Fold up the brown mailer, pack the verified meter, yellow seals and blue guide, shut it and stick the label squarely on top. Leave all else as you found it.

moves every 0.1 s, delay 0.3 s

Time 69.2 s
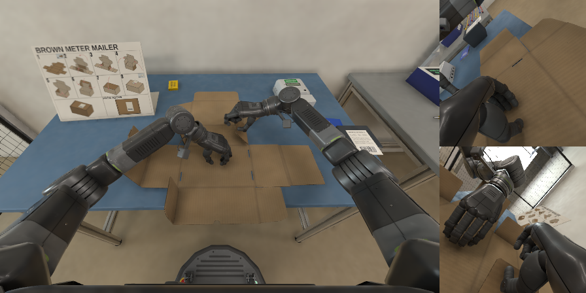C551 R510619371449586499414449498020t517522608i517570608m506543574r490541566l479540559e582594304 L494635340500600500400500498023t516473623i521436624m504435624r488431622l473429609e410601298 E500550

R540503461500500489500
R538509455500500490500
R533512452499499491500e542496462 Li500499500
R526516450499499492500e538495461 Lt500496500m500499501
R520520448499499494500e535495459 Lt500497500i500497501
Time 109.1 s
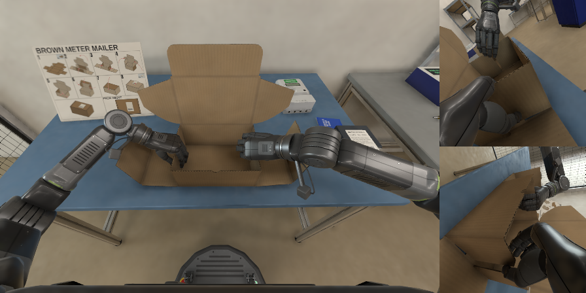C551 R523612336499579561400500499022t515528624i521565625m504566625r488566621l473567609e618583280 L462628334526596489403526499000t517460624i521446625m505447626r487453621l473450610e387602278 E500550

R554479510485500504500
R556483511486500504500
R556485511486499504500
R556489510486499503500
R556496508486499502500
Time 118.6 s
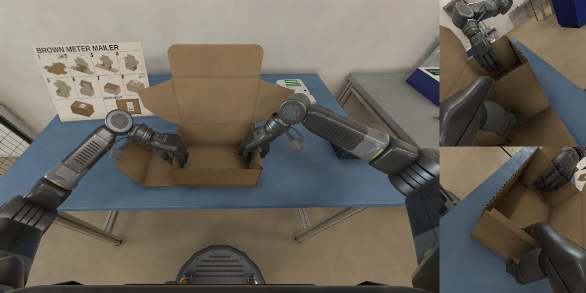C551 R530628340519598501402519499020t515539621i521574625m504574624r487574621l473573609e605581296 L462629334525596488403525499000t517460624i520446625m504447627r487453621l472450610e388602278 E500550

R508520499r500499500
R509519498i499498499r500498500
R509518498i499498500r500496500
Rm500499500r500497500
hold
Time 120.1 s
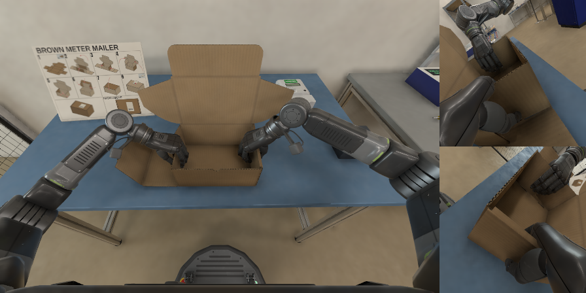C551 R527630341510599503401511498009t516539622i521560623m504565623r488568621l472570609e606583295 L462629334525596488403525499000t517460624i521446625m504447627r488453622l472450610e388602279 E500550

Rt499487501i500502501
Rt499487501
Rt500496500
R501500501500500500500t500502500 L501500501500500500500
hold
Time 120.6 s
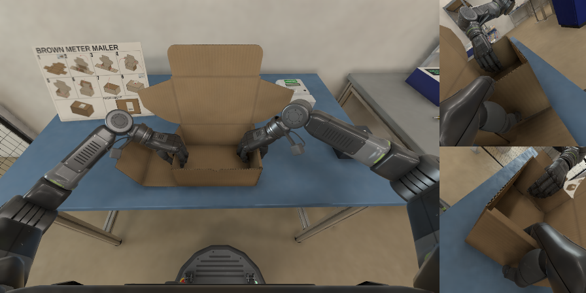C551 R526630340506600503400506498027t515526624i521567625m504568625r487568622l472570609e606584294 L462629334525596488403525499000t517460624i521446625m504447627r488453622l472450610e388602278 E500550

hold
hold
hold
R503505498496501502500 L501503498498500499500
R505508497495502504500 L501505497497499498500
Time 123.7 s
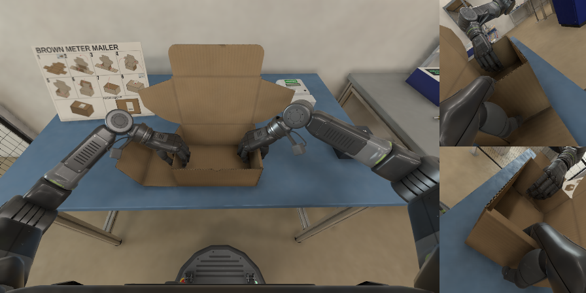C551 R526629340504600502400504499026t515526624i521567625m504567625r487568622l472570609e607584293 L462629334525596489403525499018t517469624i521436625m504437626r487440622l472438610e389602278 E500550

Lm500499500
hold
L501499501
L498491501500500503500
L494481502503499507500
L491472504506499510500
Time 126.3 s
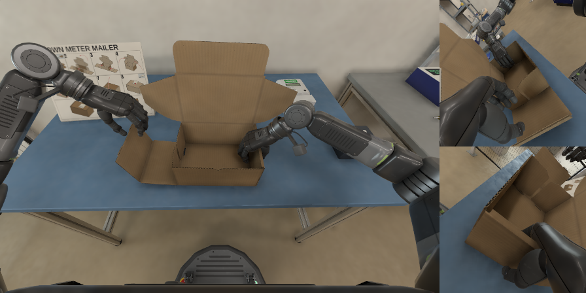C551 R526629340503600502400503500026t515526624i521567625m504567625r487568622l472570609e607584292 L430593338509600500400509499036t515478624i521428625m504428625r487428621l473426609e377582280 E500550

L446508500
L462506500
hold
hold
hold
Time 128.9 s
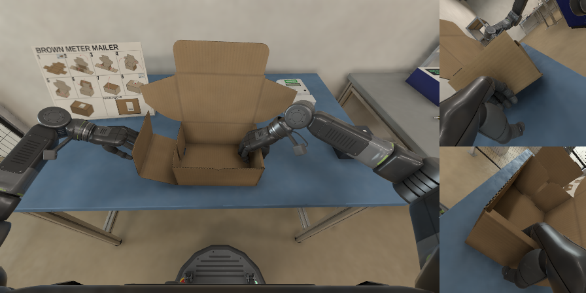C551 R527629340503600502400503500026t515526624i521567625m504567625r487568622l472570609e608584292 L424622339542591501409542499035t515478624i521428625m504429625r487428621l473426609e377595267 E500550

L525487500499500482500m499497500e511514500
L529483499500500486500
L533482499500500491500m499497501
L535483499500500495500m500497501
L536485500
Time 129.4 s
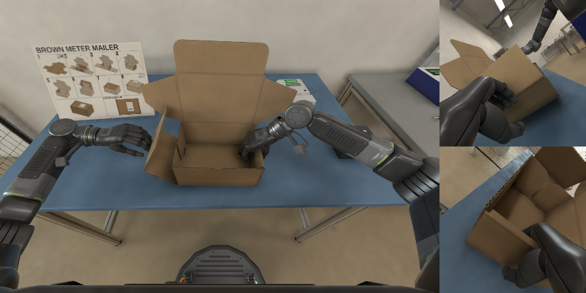C551 R527629340503600502400503500026t515526624i521567625m504567625r487568622l472570609e608584292 L434617339570571501429570499035t515478624i521428625m504430625r487428621l473426609e383603267 E500550

L536486500
Rt501501500 L537488501500500504500e504500509
L536491501500500508500m500498501e502495511
L531495501500500513500
L527501500500500518500
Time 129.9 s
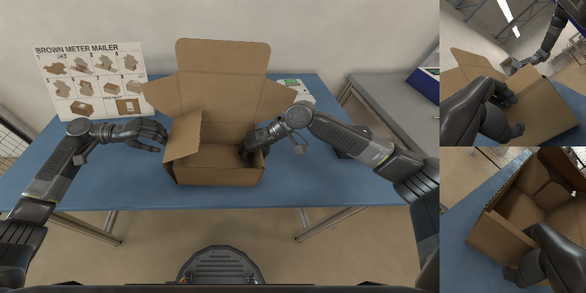C551 R527629340503600502400503500026t515526624i521567625m504567625r487568622l472570609e608584292 L451609339576565501435576499035t515478624i521428625m504428625r487428621l473426609e386607268 E500550

L524507500499501521500i500491502m500490504
L522509500499501523500i500486503m500486505r500494502
Rt500501500 L519510500500501522500i500481505m500482507r500497501
L511511501500500522500m500495501
R500508498497500499500 L504510501500500522500i500499500m500501499
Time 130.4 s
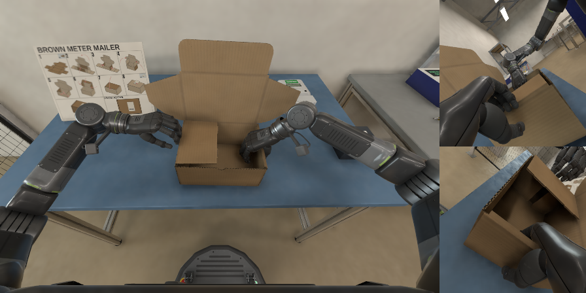C551 R528630340501600501400501500026t515526624i521567625m504567625r487568622l472570609e610585292 L461606340560580501420560499022t515478624i521442621m504440621r488430621l473426609e386602274 E500550

L503512500500500522500i500504499m500504499
L504519500500500521500m500504499
L502526500500500521500t500499500i500502500m500501500r500502500l500502500
L496533500500500521500t500494499i500504499m500502499r500504500l500504500
Rt499502499 L491531501500500519500t500493499i500504499m500502499
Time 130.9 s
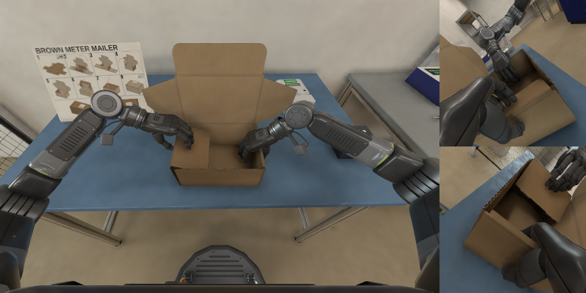C551 R527630340503600501400503499027t515526625i521567625m504567625r487568622l472570609e607585292 L465612339528596500404528499039t515478624i521425626m504424626r488427622l473426609e386595283 E500550

L492522501500499513500t500501500i500502500m500503500r500500499l500498500
L493512501i500502500m500503500
Li500503500m500503500
Rt500502500 L496503500i500504500m500504500
Lm500505500r500502500
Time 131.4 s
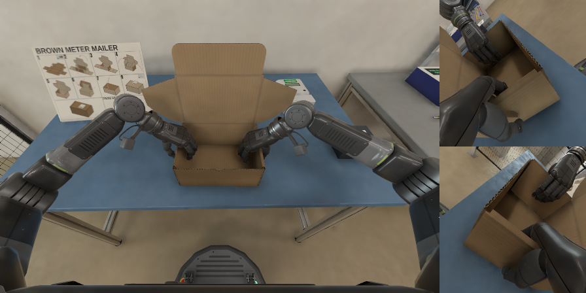C551 R526630340503600501400503499026t515526624i521567625m504567625r487568622l472570609e607584292 L463624339498600500400498499032t515473624i521426625m504426625r487427622l473429609e389593288 E500550

Lt500496500i500501500m500501500r500499500l500505500
Rt500501500 Li500500499
Ll500505500
Lt500497500i500501500l500500501
Lt500497500i500499500
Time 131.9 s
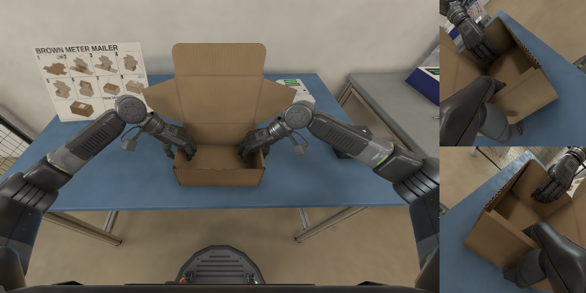C551 R526630340503600501400503499026t515527624i521567625m504567625r487568622l472570609e607584292 L462625339497600501400497499036t515477624i521426626m504426626r487426621l473426609e389593288 E500550

hold
Lt499497500l500500499
Rt500501500 Lt499497500m500501499
hold
Lt500498500r500500501
Lt500498500i500499500m500501500
Lt500498500m500501500
Lt500498500m500501500
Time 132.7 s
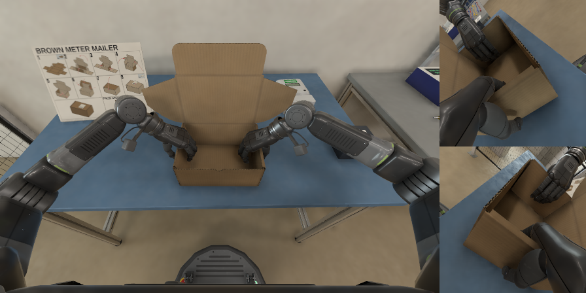C551 R526630340503600502400503499026t515526624i521567625m504567625r487568622l472570609e607584292 L462625339496600500400496499030t515468624i521423625m504424625r487424622l472427609e389593287 E500550

Lt500498500m500501500r500501499
Lt500498500m500501500
Lt500498500
Rt500502500 Lt500498500m500501500
Lt500498500r501500500
Lt500498500
Lt500498500m500501500
Lt500498500
Lt500498500r499500500
Lt500498500m500501500
Rt501501500 Lt500498500
Lt500498500
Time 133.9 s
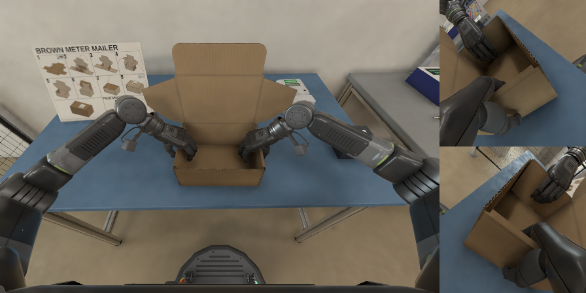C551 R527630340503600502400503499026t515526625i521567625m504567625r487568622l472570609e607584292 L462625339496600500400496499025t515462624i521422625m504423625r488423622l472427609e389593287 E500550

Lt500498500
Lt499498500
Lt499498500
Lt500501500l500499500
Rt500502500 Lt501491496i500506500m500504499r500502500
Lt503477488i499514498m500508498r501504500
Lt505466479i499522495m500512496r501506499l500501500
Lt505469481m500511497r501506499
Lt505472484r500506499l500502500
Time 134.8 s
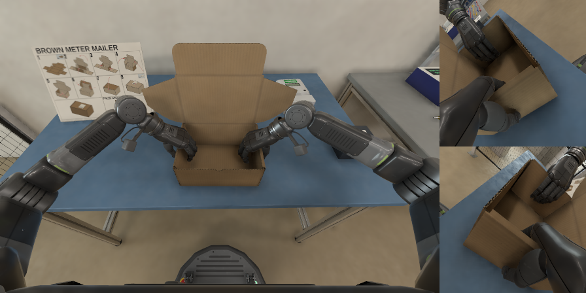C551 R527630340503600502400503499026t515526625i521567625m504567625r487568622l472570609e607584292 L462625339496600500400496499020t515458624i521422625m504422625r487423622l472426609e389593287 E500550

Rt500502499 Lr500505499
Lm501507498r500505499l500502500
Ll500501500
L502498500500500500500t503480489i500512497m500505499r500504500
L500502500500500503500t501493497i500504500m500502500r500501500l500499500
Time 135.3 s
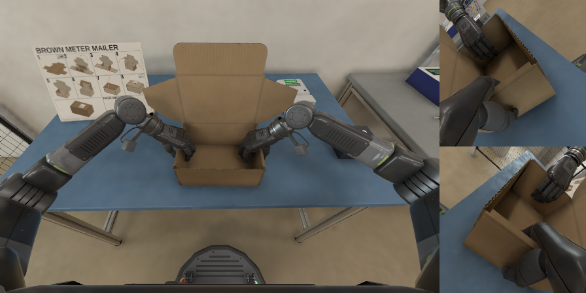C551 R527630340502600502400502499026t515526625i521567625m504567625r487568622l472570609e608584292 L461626339495600500400495499007t515451621i521429624m504428624r488428621l473428609e389593287 E500550

L497506500500500506500t500501500i500499500m499499500r500499500
L494508500499500508500t500502500i500499500m500499500r500498500l500498500
Rt499502500 L491510500499500510500t500502500i500499500m500498500r500498500l500497500
L490510501499500510500t500503500i500499500m500498500r500498500l500496500
L489512501499500510500t500509501i500496500m500495500r500495500l500494500
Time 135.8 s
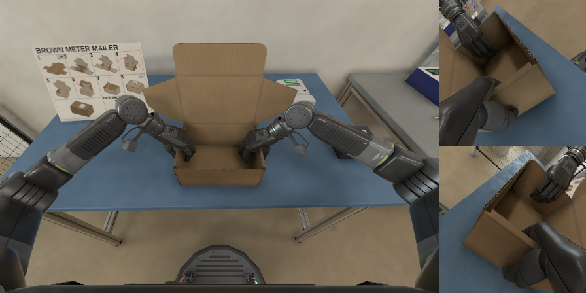C551 R527630340503600502400503499026t515526624i521567625m504567625r487568622l472570609e607585292 L461626339492600501400492499008t515451621i521428625m504428624r488428621l473428609e389593288 E500550

L489515500498499509500t500518503i500495500m500495500r500495500l500497500
Rt500501500 L489519500498499507500t500520503i500496500m500495500r500495500l501500500
L490522500497499506500t500516502i499497500l501503500
L490525499496499505500t500510501m500498501l501503500
Lm500501500r500502500
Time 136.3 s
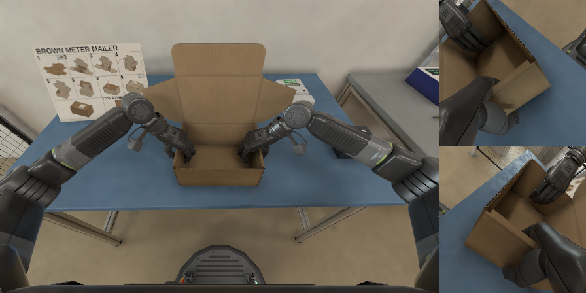C551 R526630340503600501400503499025t514527624i521567625m504567625r487568622l472570609e606585293 L458627340478598502402478499025t515460622i521420625m504420625r488421621l472422609e390591291 E500550

Lt500503500i500502500m500503500r500504500
Rt501500499 L489521499i501504500m500505500r500505500
Li501506500m500505500r500505500l501502501
Lm500505500
Rt500499500i500501500m500501500r500502500l501502500 Li500505500r500505500
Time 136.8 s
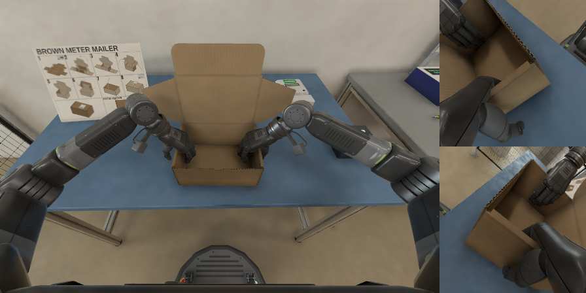C550 R526630340503600501400503499025t514527624i521567625m504567625r487568622l472570609e606585294 L458629340473596504404473499044t515477624i520418625m504418625r488420621l472424609e391591292 E500550

R500503501497501500500t500495500i500505500m500505500r500505500l501505500 L492515498495499500500i500505500m500505500l502501500
R500494500497501499500t500494501 L496507498495499496500i500505500r500505500
R499485501t500494501m500503500 L500499499495499492500i500505500m501505500
R497476501498501499500i500501500 L503491499496499490500i500504500r500504499
R497465500499500500500t500499500 L506479499498500489500l500500499
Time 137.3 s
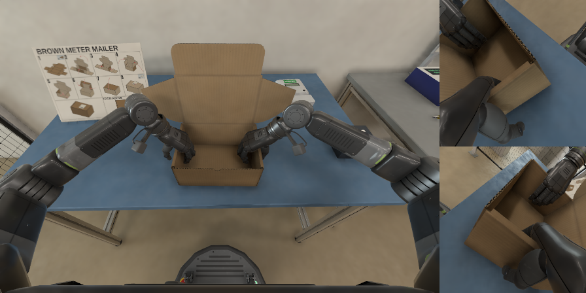C550 R526630340504600501400504499028t515526624i521568625m504569625r487569622l472571609e606584294 L458629340475597504403475499042t515478624i521422625m504421625r487423622l472426610e390591292 E500550

R500454499500500502500t500501500 L508466499499500489500m500499500r500500499e496491502
R504446498500501505500 L506454499499500490500m499500500r500500501l499499500
R506444497500502505500 L503445498499500492500i500501500m499501500r500500501
R514452492500506504500 L494445495500496494500m500503500
R526463484500512502500 L485450488500491496500i500501500
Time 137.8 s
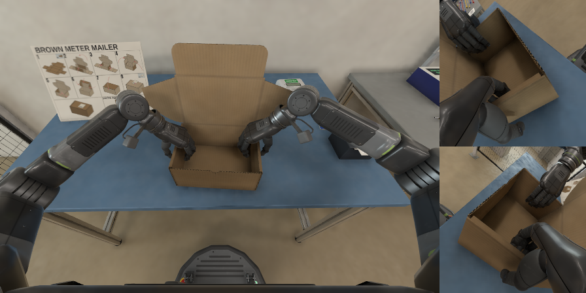C551 R526617339505600499400505499036t515521624i521572625m504572625r487573622l473574609e607579294 L461622339490599500401490499037t515478624i521427625m505426625r487428621l473426609e390591289 E500550

R535474476499516501500e535482464 L476461480500486498500
R538479473499518500500 L471470474500483499500
R539481473499519500500 L467477472500480500500
R539482474500520500500 L466480473499479500500
R539482474500520500500 L466480473499479500500
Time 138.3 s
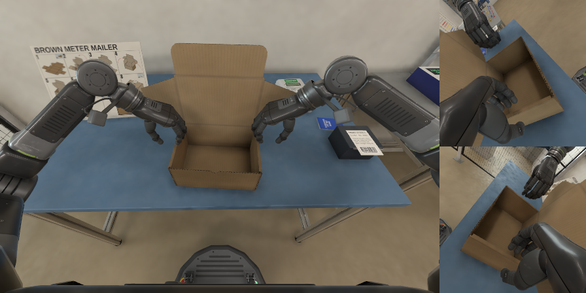C551 R535596334499600499401499513035t515521625i521572625m504572625r487573622l473574609e616571287 L457598335499600500401499489035t515478624i521428625m504428626r487427622l472425609e383582287 E500550

R538482474499519499500 L466480473500480500500
R529486480499514499500 L474484478500484500500
R515493489 L486492488
R504498498500502500500
L500501503
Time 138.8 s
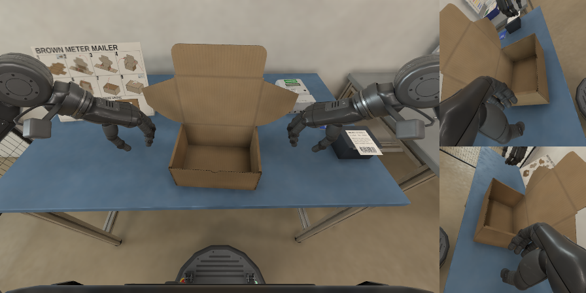C551 R554588322499600499410499545035t515521625i521572625m504572625r487573622l473574609e631561263 L441588322500600500410500457035t515478624i521428625m504428626r487427622l472425609e367572267 E500550

hold
hold
hold
R501499499
R501499498 L499500499
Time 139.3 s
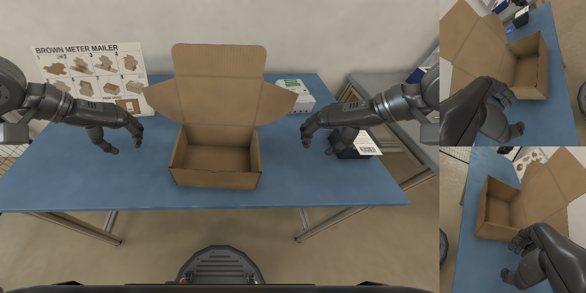C551 R558586319499600499414500550035t515521625i521572625m504572625r487573622l473574609e633559257 L438586319500600500413500450035t515478624i521428625m504428625r487428622l472425609e364569261 E500550

hold
hold
hold
Rt500499500i500502500
Rt500489502i500514500m500507501r500502500
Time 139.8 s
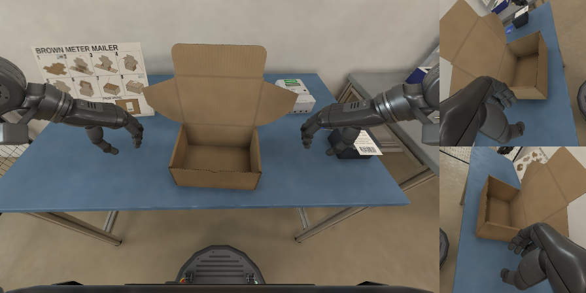C551 R558586319499600499414500550035t515521625i521572625m504572625r487573622l473574609e633559257 L438586319500600500413500450035t515478624i521428625m504428625r487428622l472425609e364569261 E500550

Rt498470499i500530497m500520500r500514500l499508500
Rt499455490i500546487m500545490r500536495l498520497
Rt499457484i500542483m500550483r500547488l495540484
Rt499470484i500526487r500542484l496539478
Rt501484488i500513491l499526482
Rm500506496r500511492l502511490
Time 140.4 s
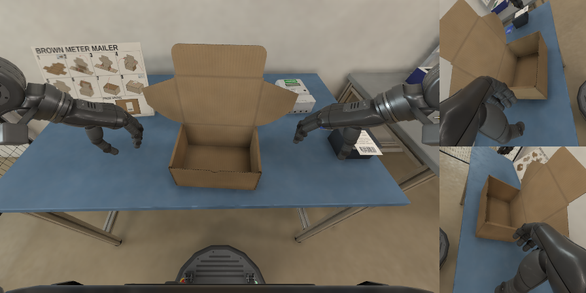C551 R558586319499600499414500550096t514487622i521609619m504603622r487596621l471588608e633559257 L438586319500600500413500450035t515478624i521428625m504428625r487428622l472425609e364569261 E500550

Rr500504496l502504495
Rr500502498l501504496 B500499501
Rt500500499 B501493506
R501500500 B502484514
B504473523
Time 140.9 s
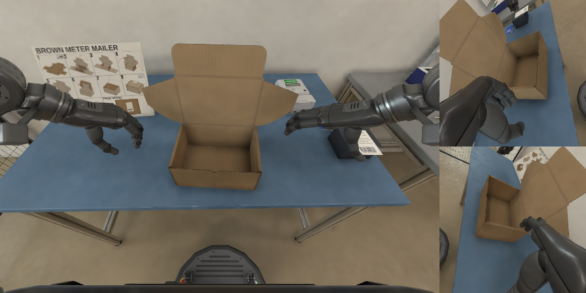C551 R558586319499600499414500550096t515464607i521629607m504630608r487630605l470622586e633559257 L438586319500600500413500450035t515478624i521428625m504428625r487428622l472425609e364569261 E500550

B506464531
B508455538
B509449543
B510443548
B511439553
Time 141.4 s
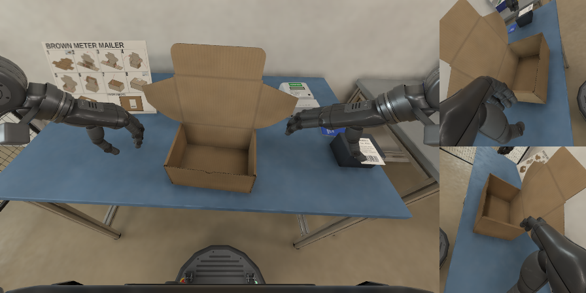C551 R559585319499600499414500550096t515464606i521629607m504630608r487631604l469625583e632559254 L439586319500600500413500450035t515478624i521428625m504428625r487428622l472425609e364569264 E500550

B512436556
B512434557
B512434556
B511437554
B511440552
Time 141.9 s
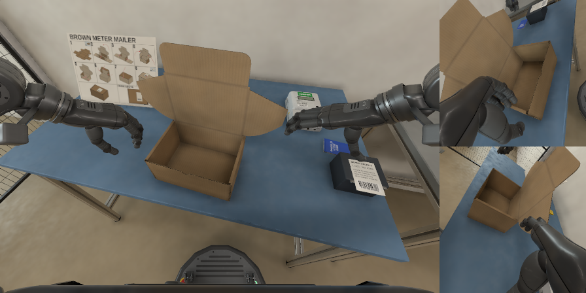C551 R558586319499600499414500550096t515464606i521629607m504630608r487631604l469625583e630559254 L438586319500600500413500450035t515478624i521428625m504428625r487428622l472425609e362569264 E500550

B510445548
B509450543
B507459535
B505467528
B503476521
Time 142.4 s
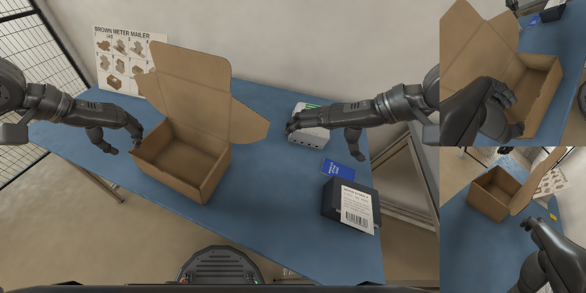C551 R558586319499600499414500550096t515464606i521629607m504630608r487631604l469625583e630559254 L438586319500600500413500450035t515478624i521428625m504428625r487428622l472425609e361569263 E500550

B502487512
hold
hold
hold
hold
